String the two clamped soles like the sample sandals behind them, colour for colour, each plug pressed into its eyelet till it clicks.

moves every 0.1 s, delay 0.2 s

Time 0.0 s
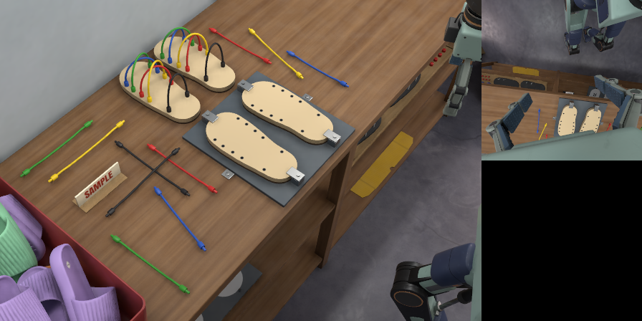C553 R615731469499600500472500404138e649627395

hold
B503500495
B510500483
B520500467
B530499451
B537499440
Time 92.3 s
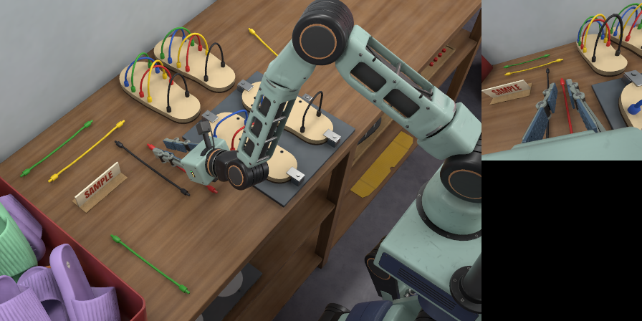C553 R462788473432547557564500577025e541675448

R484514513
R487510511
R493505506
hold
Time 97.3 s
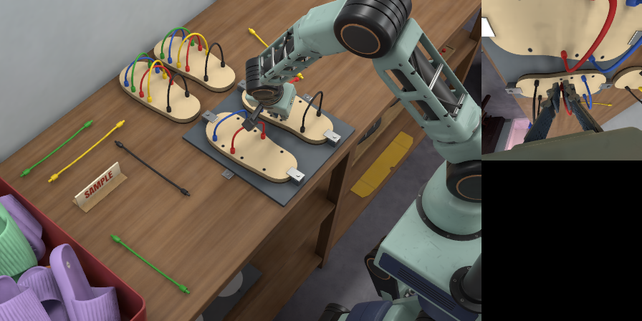C553 R530781494519588543407501538011e554650426

hold
R500500500
hold
hold
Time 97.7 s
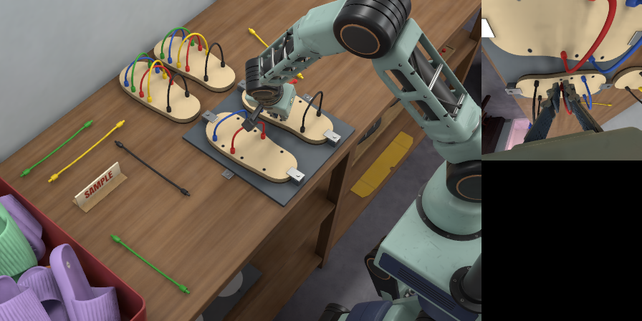C553 R529781494519589543407501538011e554650426

hold
hold
hold
hold
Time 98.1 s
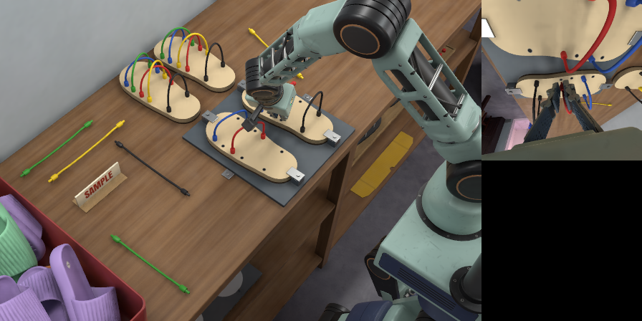C553 R530781494519589543408501538011e554650426

hold
hold
hold
hold
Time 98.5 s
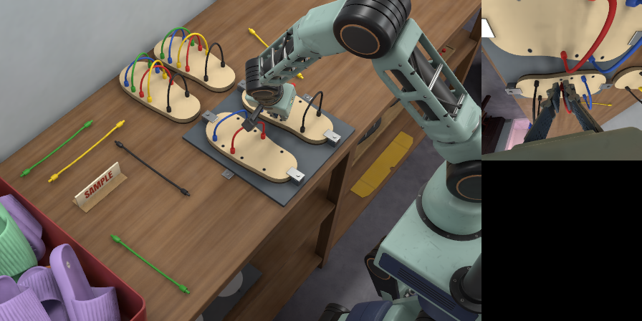C553 R530781494519589543408501538011e554650426

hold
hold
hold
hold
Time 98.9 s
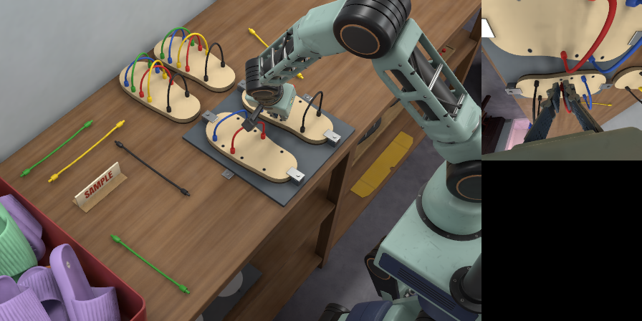C553 R530781494519589543408501538011e554650426

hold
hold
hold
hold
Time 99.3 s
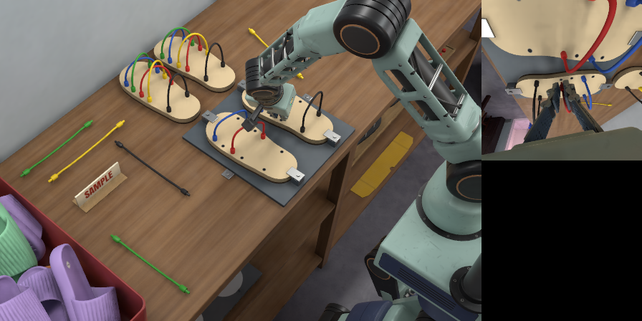C553 R530781494519589543408501538011e554650426

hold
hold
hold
R500502500
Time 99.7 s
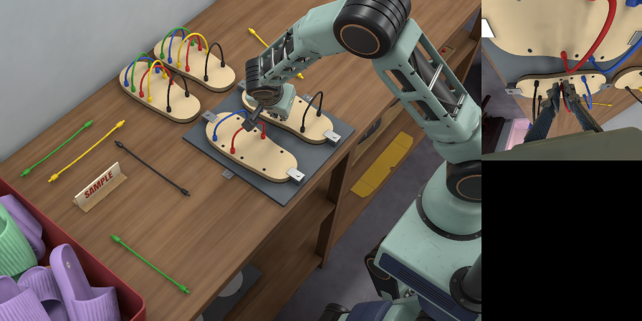C553 R530781494519589543408501538011e554650426

R500504500
R500505500
R500505500
R500505500
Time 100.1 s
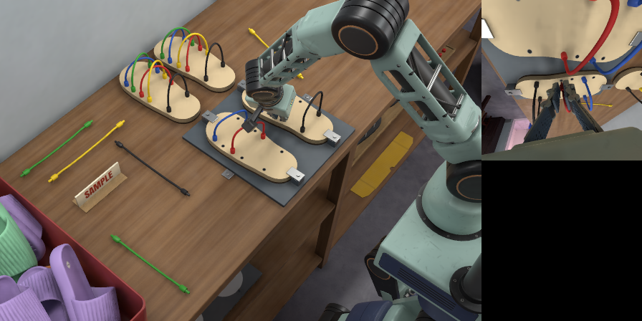C553 R530783494519588543408501538011e554650426

R500505500
R500505500
R500505500
R500507499
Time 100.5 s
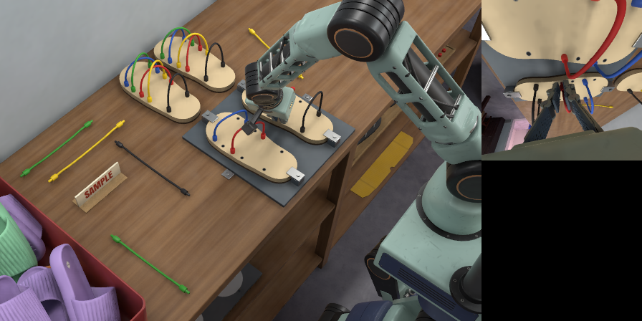C553 R530784494519588543408501538011e552651426

R501508499
R501509499
R501510499
R501511499
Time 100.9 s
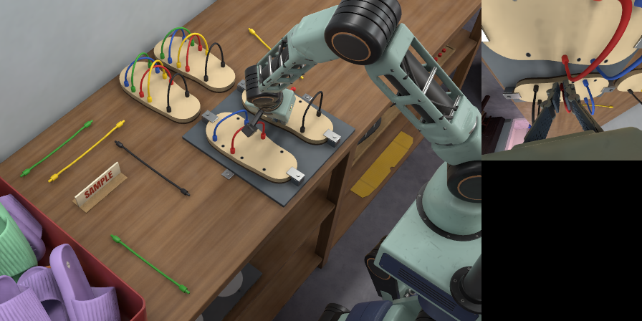C553 R530785494519588544408501538011e551652426

R501513499
R501512498
R501513498
R501513498
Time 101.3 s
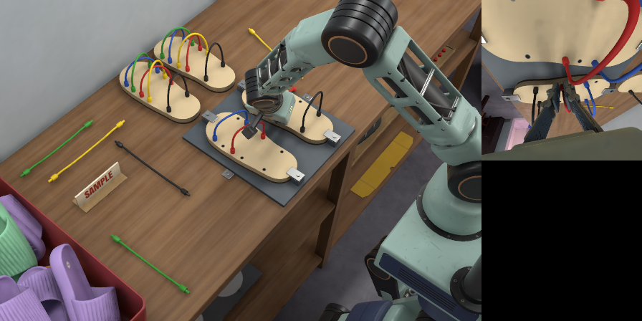C553 R530787494519588544408500538011e550653425

R499501501499500500500
R500500500
hold
hold
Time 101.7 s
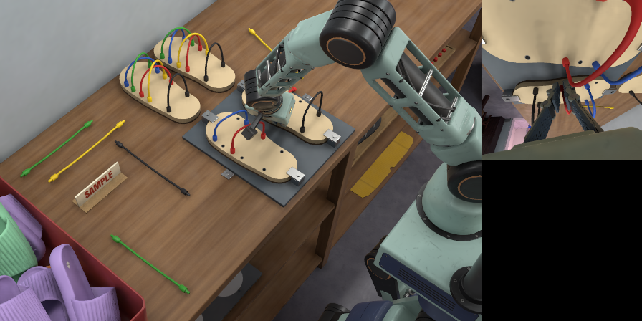C553 R530787494519588544408501538011e549654425

hold
hold
R500501499499500500510
R500501499499500500505
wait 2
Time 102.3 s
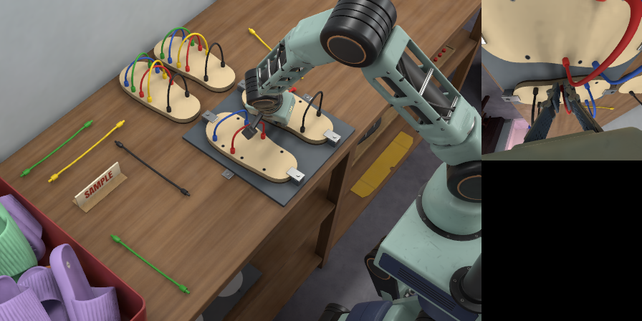C553 R530787494519588543408501538012e550653426

hold
hold
R499487495499499500500
R497473492498496498521
R498466496495483493500
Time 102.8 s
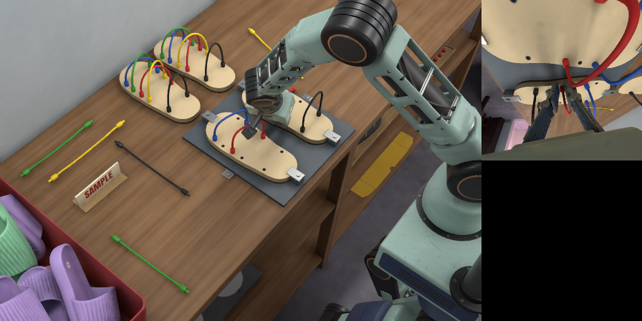C553 R530787493519588543407501538016e550653426

R500468504492470486500
R503474510490462483500
R504480512489460483500
R505485513489459483500
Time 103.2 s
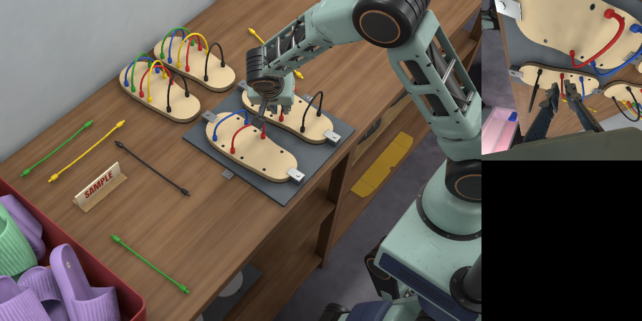C553 R529773493517589541402516506017e561645427

R505487513490459483500
R505490515491459483500
R505492516491458484500
R506496517490458484500
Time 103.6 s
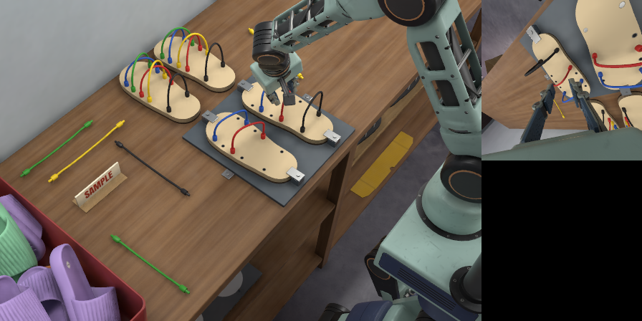C553 R531766499515591538423535447037e570641434

R507498518491458485500
R506500518491458486500
R507502518492457486500
R507504518492457486500
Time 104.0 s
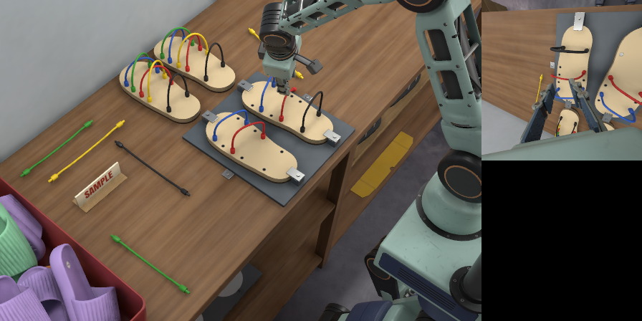C553 R534764506513593535479537410037e576641441

R506505518492456486500
R506505518493456486500
R506506518493456487500e514507522
R507506519493456488500e516508524
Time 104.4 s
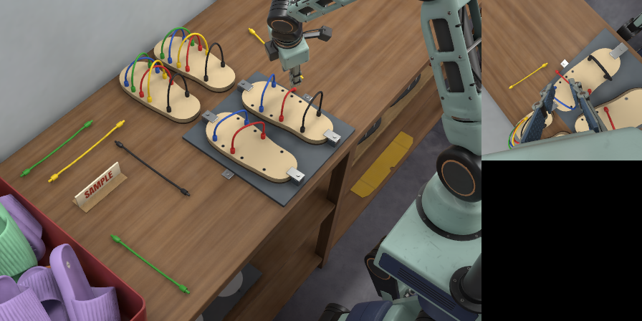C553 R536766514510594532544524414037e580642449

R508508520493457488500
R507512520495463490500
R505516517496472493500
R503517511498484497500
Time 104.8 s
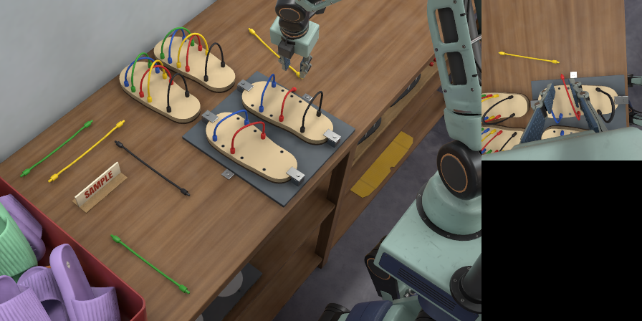C553 R539769522508596528590505457037e586646459

R502516505500494499500
R501510501
hold
hold
